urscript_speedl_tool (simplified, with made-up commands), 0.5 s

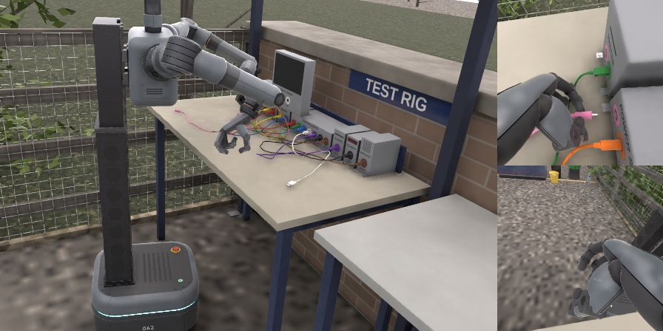R -8 577 1364, 15 88 -45, -99 15 -4, 18, tips 17 23 108, 26 71 109, 6 44 75, -13 40 67. L 62 693 2256, 52 86 0, 69 -42 -59, 0, tips 16 -33 107, 25 -54 109, 6 -45 64, -14 -43 56. Base. Camera 1568, 3 41 91, 100 -7 0

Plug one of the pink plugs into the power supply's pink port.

right: speedl(in_tool([0.000, 0.000, 0.000, 0.00, 0.00, 0.00]), a=5)
right: rq_move(206)
right: set_thumb([0.000, 0.000, 0.000])
right: set_index([0.000, 0.000, 0.000])
right: set_middle([0.000, 0.000, 0.000])
right: set_ring([0.000, 0.000, 0.000])
left: speedl(in_tool([0.017, 0.007, 0.012, -0.01, 0.02, -0.01]), a=5)
left: rq_move(255)
left: set_thumb([0.000, 0.000, 0.000])
left: set_index([0.000, 0.000, 0.000])
left: set_middle([0.000, 0.000, 0.000])
left: set_ring([0.000, 0.000, 0.000])
set_base([0.000, 0.000, 0.000])
